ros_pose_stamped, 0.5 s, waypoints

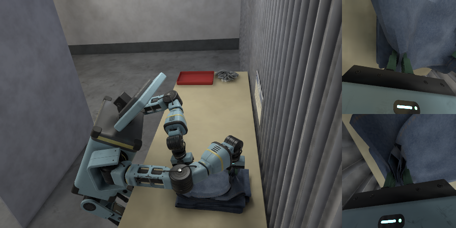R 654 -197 123, 2 -1 -100, -97 24 -2, 18. L 424 -154 123, 24 -15 -96, 93 -24 27, 13. Base. Camera 396 -1110 1127, -2 84 -54, 99 -4 -10
right_pose: {position: {x: 0.6537, y: -0.1973, z: 0.1234}, orientation: {x: -0.617, y: 0.787, z: -0.009, w: 0.005}}
right_gripper: {position: 0.0179}
left_pose: {position: {x: 0.4244, y: -0.1543, z: 0.1227}, orientation: {x: 0.785, y: 0.603, z: 0.050, w: 0.135}}
left_gripper: {position: 0.0134}
base: {forward: 0.0000, left: 0.0000, turn_left: 0.000}

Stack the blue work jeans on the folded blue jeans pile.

right_pose: {position: {x: 0.6616, y: -0.1980, z: 0.0875}, orientation: {x: -0.618, y: 0.786, z: -0.009, w: 0.005}}
right_gripper: {position: 0.0105}
left_pose: {position: {x: 0.4164, y: -0.1517, z: 0.0877}, orientation: {x: 0.783, y: 0.605, z: 0.063, w: 0.127}}
left_gripper: {position: 0.0080}
